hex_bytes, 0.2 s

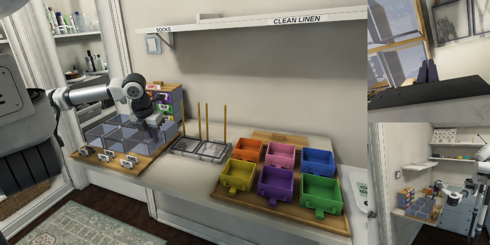R -137 379 694, 11 97 23, 90 0 -44, 3. Base. Camera 456, -3 42 91, 100 8 0

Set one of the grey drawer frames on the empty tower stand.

88A9266AE800800800FF7800800800
